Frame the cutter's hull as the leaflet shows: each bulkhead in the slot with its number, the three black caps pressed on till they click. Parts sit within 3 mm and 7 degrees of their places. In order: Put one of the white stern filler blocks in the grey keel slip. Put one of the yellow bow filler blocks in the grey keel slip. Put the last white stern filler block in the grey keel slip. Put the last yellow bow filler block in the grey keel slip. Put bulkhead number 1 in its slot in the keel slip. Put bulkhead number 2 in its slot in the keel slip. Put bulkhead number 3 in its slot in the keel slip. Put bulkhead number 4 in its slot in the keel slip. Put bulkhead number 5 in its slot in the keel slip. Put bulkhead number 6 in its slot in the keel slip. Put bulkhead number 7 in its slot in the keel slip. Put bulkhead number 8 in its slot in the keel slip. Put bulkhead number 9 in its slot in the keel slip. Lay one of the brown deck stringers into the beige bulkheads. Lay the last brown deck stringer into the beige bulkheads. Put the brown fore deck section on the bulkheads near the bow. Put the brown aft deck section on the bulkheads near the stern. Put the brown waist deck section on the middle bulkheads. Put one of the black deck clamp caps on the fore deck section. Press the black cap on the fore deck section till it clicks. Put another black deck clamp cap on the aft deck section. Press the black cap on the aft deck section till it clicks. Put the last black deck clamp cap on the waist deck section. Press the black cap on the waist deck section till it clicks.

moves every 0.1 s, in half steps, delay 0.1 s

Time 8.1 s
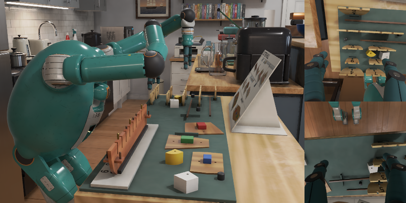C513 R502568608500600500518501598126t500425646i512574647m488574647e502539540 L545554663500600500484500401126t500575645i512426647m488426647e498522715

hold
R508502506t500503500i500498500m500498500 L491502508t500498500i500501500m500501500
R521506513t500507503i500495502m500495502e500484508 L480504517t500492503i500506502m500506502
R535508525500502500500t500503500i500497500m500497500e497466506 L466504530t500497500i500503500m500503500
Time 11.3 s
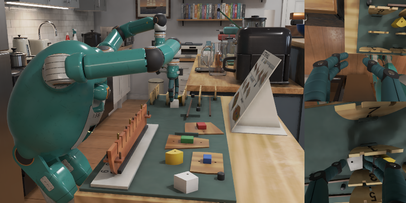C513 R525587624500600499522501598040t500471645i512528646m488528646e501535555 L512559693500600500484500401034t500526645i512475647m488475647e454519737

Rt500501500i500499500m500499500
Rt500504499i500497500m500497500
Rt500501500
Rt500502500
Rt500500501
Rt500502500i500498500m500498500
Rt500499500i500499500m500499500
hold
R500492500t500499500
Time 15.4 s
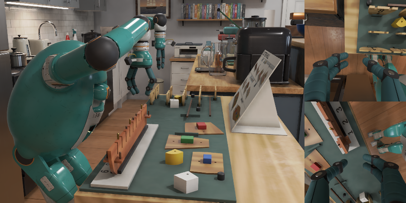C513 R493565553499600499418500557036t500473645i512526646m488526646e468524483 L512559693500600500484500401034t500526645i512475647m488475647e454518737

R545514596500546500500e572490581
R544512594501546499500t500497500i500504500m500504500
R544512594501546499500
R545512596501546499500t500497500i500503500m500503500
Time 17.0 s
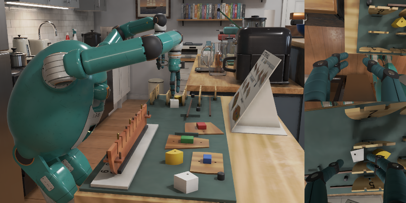C513 R526580622499600499521502598055t500463645i512535646m488535646e500525553 L512559693500600500484500401034t500526645i512475647m488475647e454518737

R503520503
hold
hold
R493512504t500501500
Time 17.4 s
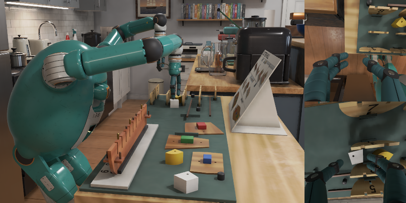C513 R527583622500600499522501597056t500463645i512536646m488536646e500527554 L512559693500600500484500401034t500526645i512475647m488475647e454518737

R490524507500500503500t500504500i500497500m500497500e500504503
R493526504t500503500e500506500
R497520503t500509500i500491500m500491500
R497514500t500502500i500499500m500499500
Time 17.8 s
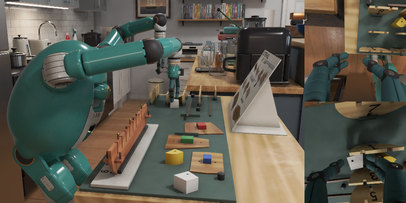C513 R525588623499600499522501597051t500466645i512534646m488534646e500528554 L512559693500600500484500401034t500526645i512475647m488475647e454518737

Rt500505499i500497500m500497500
Rt500505500i500495500m500495500
Rt500505500i500495500m500495500
Ri500495500m500495500
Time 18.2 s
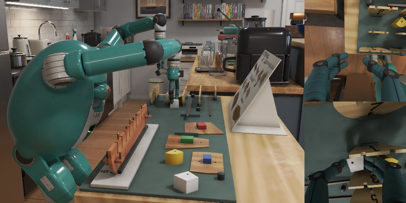C513 R525589623499600499522501597040t500472645i512529646m488529646e500529554 L512559693500600500484500401034t500526645i512475647m488475647e454518737

Rt500500501i500500501m500500501
Rt500503499i500498499m500498499
Rt500507498i500496499m500495499
Rt500508497i500494498m500494498
hold
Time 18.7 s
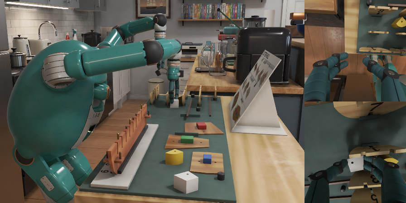C513 R525589623499600499522501597035t500474645i512527646m488526646e500529554 L512559693500600500484500401034t500526645i512475647m488475647e454518737

Rt500508498i500493499m500493499
R500498500
R500484500
R500464500
R500434500
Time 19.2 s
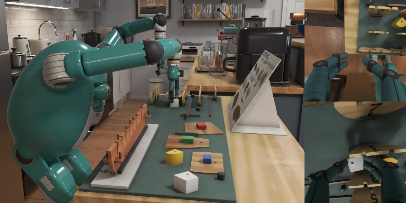C513 R525588623499600499522501597034t500474645i512526647m488526647e500528554 L512559693500600500484500401034t500526645i512475647m488475647e454518737

R497414494500498500500
R484426466500484500500
R470450432500468500500e497474428
R462472412500458500500e493482401
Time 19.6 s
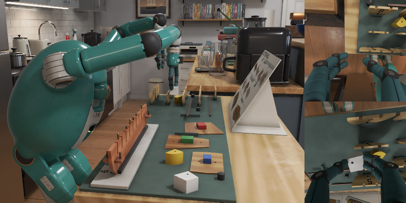C513 R524572620499600499517501598034t500474645i512526647m488526647e499521551 L512559693500600500484500401034t500526645i512475647m488475647e454518737

R459484406500454500500
R458490404500454503500
R458490402500454503500
R458490402499452501500
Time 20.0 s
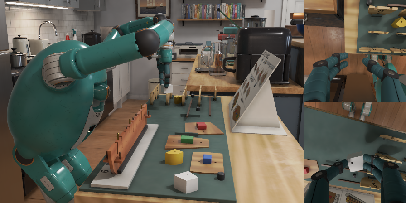C513 R515568600499600500484500599034t500474645i512526647m488526647e497519529 L512559693500600500484500401034t500526645i512475647m488475647e454518737

R456492403499452501500e466504407
R456492403499454501500e458502407
R458490402499454501500e451504409
R459490403499452501500
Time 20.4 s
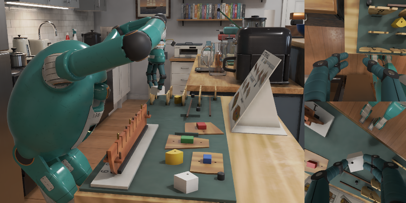C513 R505565579500600499451500587034t500474645i512526647m488526647e489521508 L512559693500600499484499401034t500526645i512475647m488475647e454518737

R458492402499452501500
R458490404500454500500
R458492404499454501500
R459496406499454501500
